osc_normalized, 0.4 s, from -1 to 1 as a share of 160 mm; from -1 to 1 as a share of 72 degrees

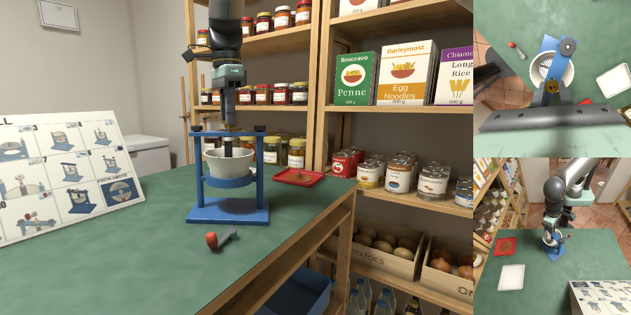R 594 -241 245, 0 0 -100, 88 -48 0, 25. Base. Camera 166 212 292, 65 -73 -22, -75 -66 -2

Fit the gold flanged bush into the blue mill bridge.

[0.000, 0.000, -0.055, 0.000, 0.000, 0.000, 1.00, 0.000, 0.000, 0.000]
